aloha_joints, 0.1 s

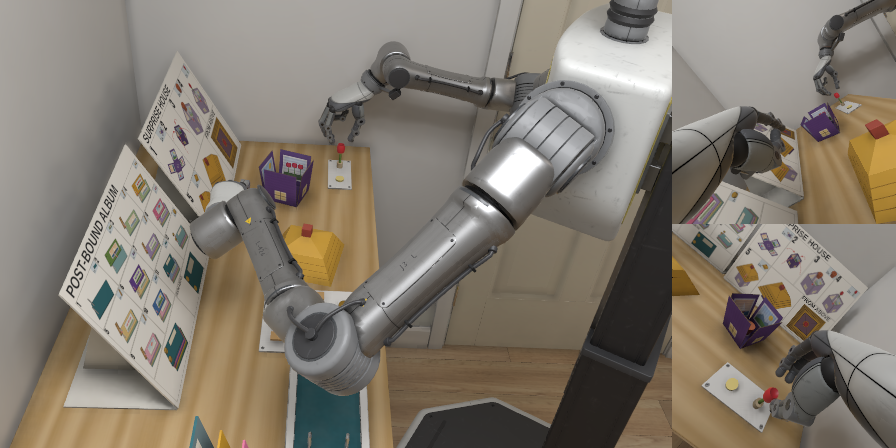R joints 24 39 -26 99 48 -63 -4, 659 -265 96, 3 2 -100, 80 60 3, 32, tips 15 27 134, 26 75 136, 7 75 135, -11 44 71. L joints 21 49 -32 105 86 -32 -37, 633 194 133, 28 -42 -86, -48 72 -51, 0, tips 27 -85 102, 31 -119 131, 5 -43 70, -11 -41 64. Torso joints 832. Base. Camera -61 1054 975, 38 -70 -61, -85 -52 6
[0.364, 0.856, -0.551, 1.828, 1.508, -0.555, -0.644, 0.00, 0.027, -0.085, 0.102, 0.031, -0.119, 0.131, 0.005, -0.043, 0.070, -0.011, -0.041, 0.064, 0.416, 0.672, -0.445, 1.733, 0.837, -1.097, -0.069, 0.31, 0.015, 0.027, 0.134, 0.026, 0.075, 0.136, 0.007, 0.075, 0.135, -0.011, 0.044, 0.071, 0.832, 0.000, 0.000, 0.000]

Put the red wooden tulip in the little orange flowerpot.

[0.364, 0.856, -0.551, 1.828, 1.508, -0.555, -0.644, 0.00, 0.027, -0.085, 0.102, 0.031, -0.119, 0.131, 0.006, -0.043, 0.069, -0.011, -0.041, 0.064, 0.402, 0.654, -0.457, 1.698, 0.825, -1.057, -0.090, 0.22, 0.016, 0.030, 0.134, 0.026, 0.070, 0.136, 0.007, 0.070, 0.135, -0.011, 0.043, 0.071, 0.832, 0.000, 0.000, 0.000]
